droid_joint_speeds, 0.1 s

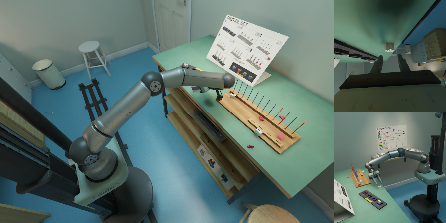R joints -9 61 -29 55 72 98 56, 690 130 53, -17 78 -61, -98 -22 0, 42. Torso joints 377. Base. Camera 224 -435 697, 26 58 -77, 87 -49 -8

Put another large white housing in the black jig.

[-0.19, 0.14, -0.28, 0.06, 0.26, 0.00, -0.10, 0.62, 0.001, 0.000, 0.000, 0.00]
